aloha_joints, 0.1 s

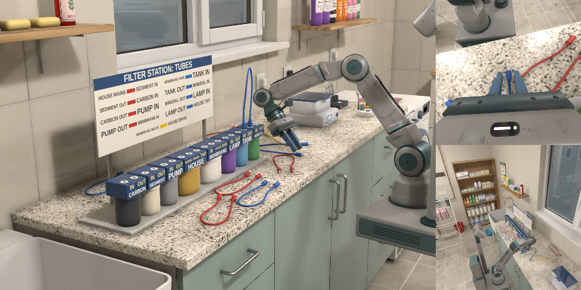R joints 2 33 29 86 3 102 28, 442 170 935, -66 0 -75, 0 100 0, 24. Torso joints 368. Base. Camera -689 1969 1523, 62 -74 -26, -77 -64 -2
[0.027, 0.582, 0.501, 1.500, 0.053, 1.774, 0.492, 0.22, 0.368, 0.000, 0.000, 0.000]

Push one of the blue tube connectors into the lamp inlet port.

[0.026, 0.592, 0.496, 1.521, 0.047, 1.743, 0.487, 0.22, 0.368, 0.000, 0.000, 0.000]
